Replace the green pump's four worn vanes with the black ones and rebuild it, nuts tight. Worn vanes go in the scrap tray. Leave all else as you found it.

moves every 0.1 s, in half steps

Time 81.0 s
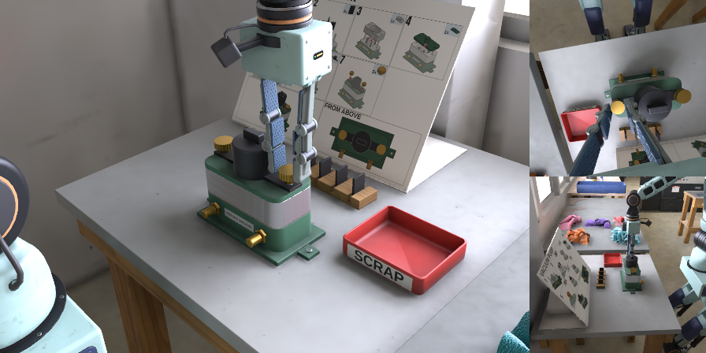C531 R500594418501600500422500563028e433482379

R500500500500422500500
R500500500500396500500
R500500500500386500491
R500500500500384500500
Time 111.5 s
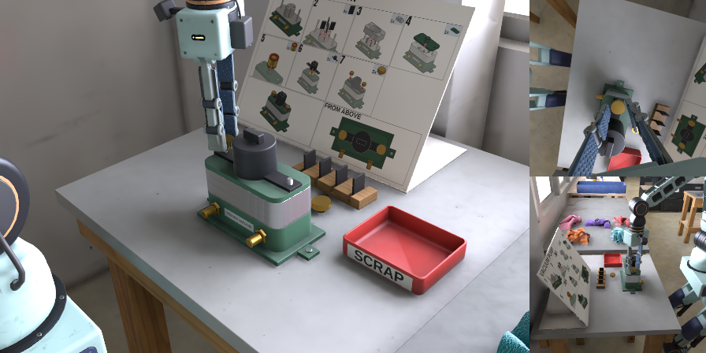C531 R477594443501600500541500591035e430483381

R500500500500618500500
R500500500500616500500
R500500500500618500500
R500500500499616502500
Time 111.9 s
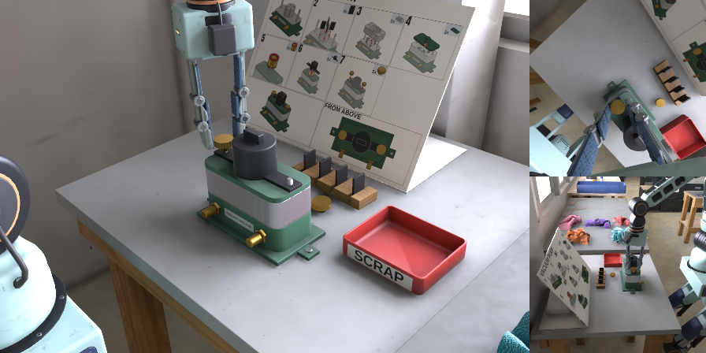C531 R477594443500600500597500525035e430483381

R500500500499616502500e495500508
R502500501500618500500
R499500502500616500500
R500500500500616500500
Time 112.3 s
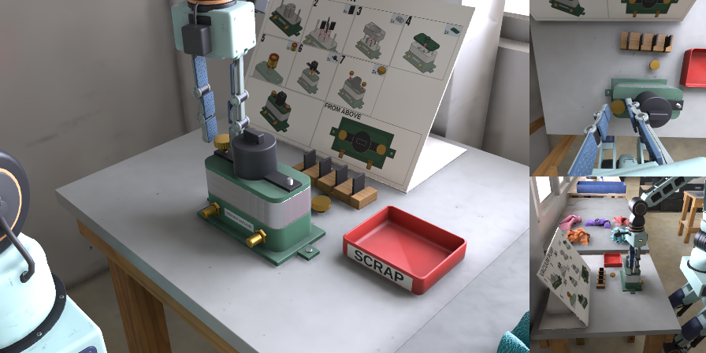C531 R477594443499600500580501440035e429483382

R500500500498616499500
R500500500498618499500
R500500500500616500500
R501500498500618500500
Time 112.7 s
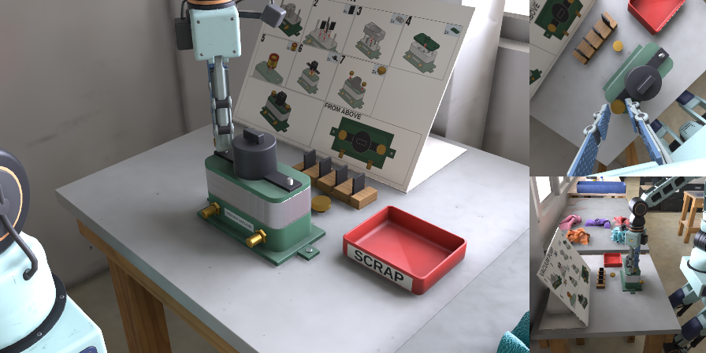C531 R477594443500600500504500400035e428483383

R500500500500616500500
R500500500500616500500
R500500500500616500500
R500500500500618500500
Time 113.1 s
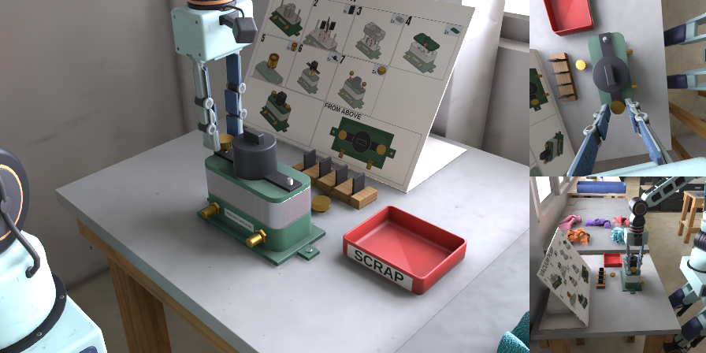C531 R477594443500600500425500434035e428483383

R500500500500616500500
R500500500498616499500
R500500500498612499500
R500500500500590500500
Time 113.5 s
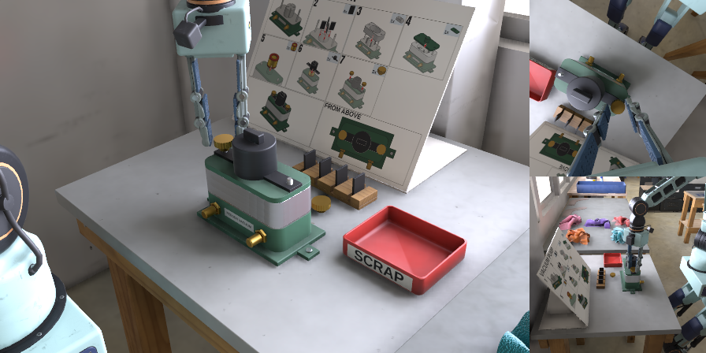C531 R477594443500600500401500515035e427483383

R500500500500558500486
R500500500500510500500
R500500500500464500500
R500500500500424500500
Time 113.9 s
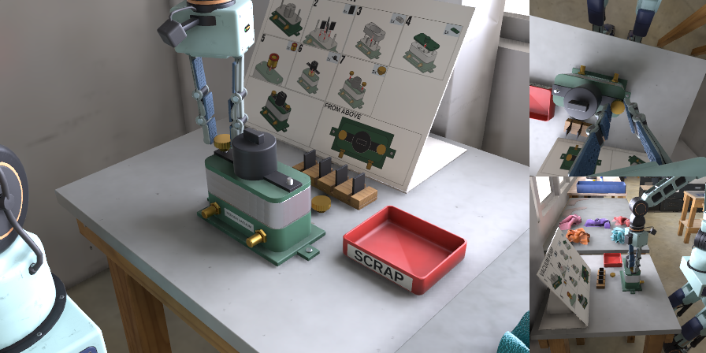C531 R477594443500600500404500527029e427483383

R500500500500394500500
R500500500500384500500
R500500500502382501490
R500500500502384501500
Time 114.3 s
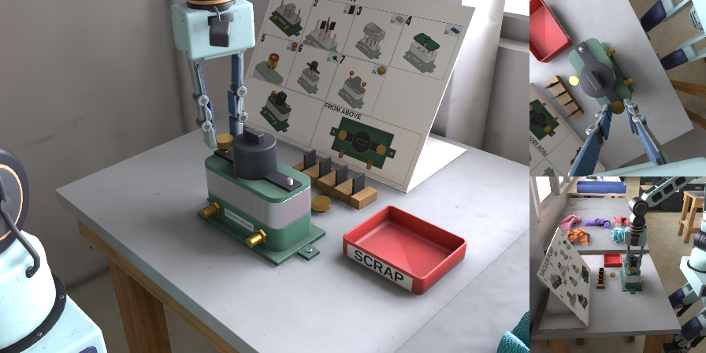C531 R477594443500600500416500446028e428483382

R500500500500384500500
R500500500500382500500
R500500500500384500500
R500500500500382500500
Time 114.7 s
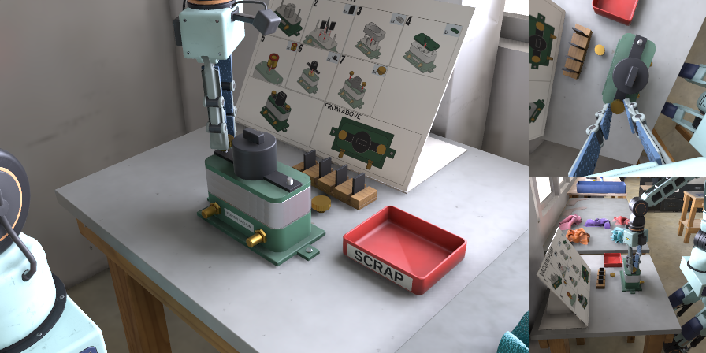C531 R477594443500600500488500401028e429483382

R500500500500382500500
R500500500500382500500
R500500500500382500500e498502503
R500500500500384500500
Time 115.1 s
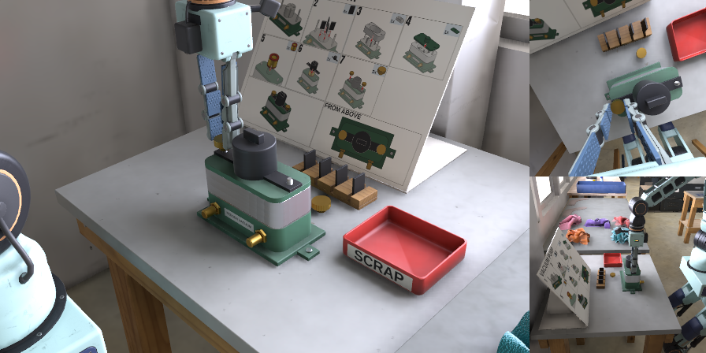C531 R477594443500600500570500429028e429483382

R500500500500384500500
R500500500499382502500
R500500500499380502500
R500500500502384501500
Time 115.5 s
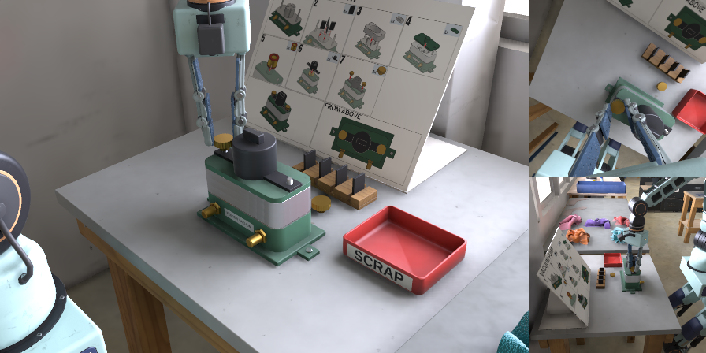C531 R477594443500600499600500510028e429483382

R500500500502384501500
R500500500500382500500
R500500500500382500500
R500500500499382502500
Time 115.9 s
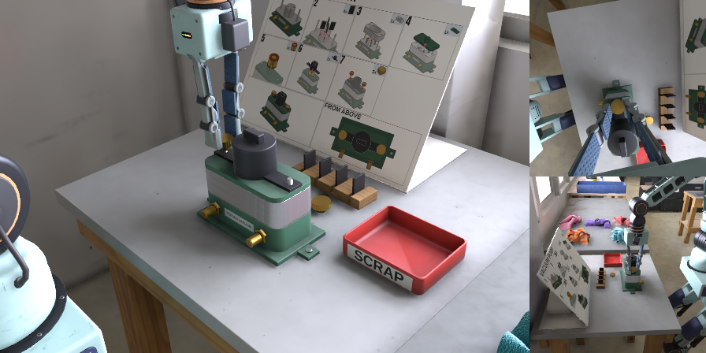C531 R477594443501600500564500576028e430483381

R500500500500388500500
R500500500500412500500
R500500500500436500500
R500500500500466500500
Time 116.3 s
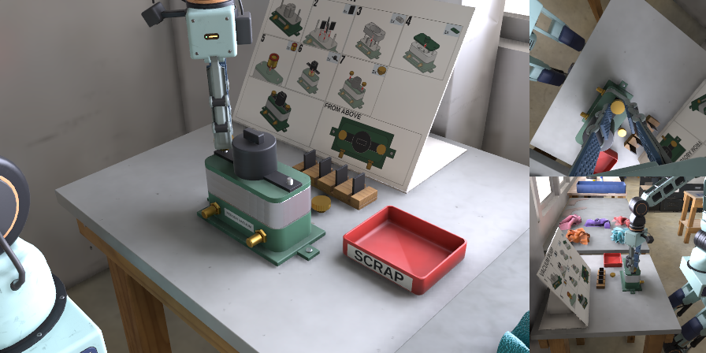C531 R477594443501600500491500600028e430483380

hold
hold
R500500500500522500510
R500500500500548500507
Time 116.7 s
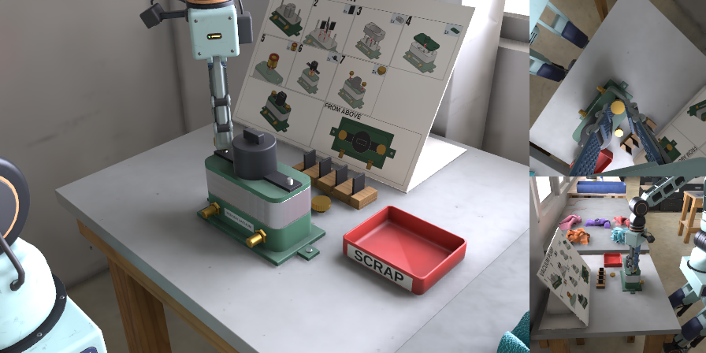C531 R477594443501600500493500600030e430483380

R500500500500580500500
R500500500500604500500
R500500500500614500500
R500500500499618502500
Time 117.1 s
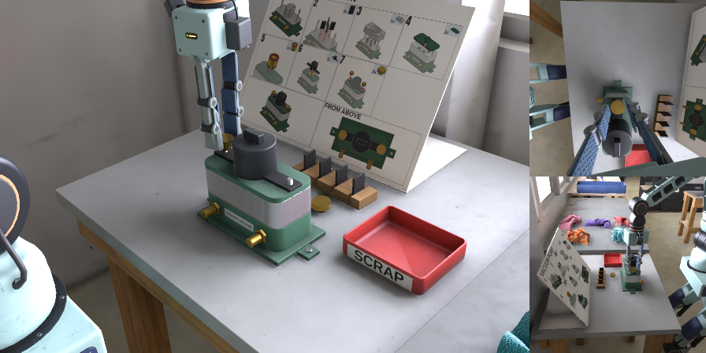C531 R477594443500600500551500586035e430483381

R500500500499618502500
R500500500498618499500
R500500500498618499500
R500500500500616500500
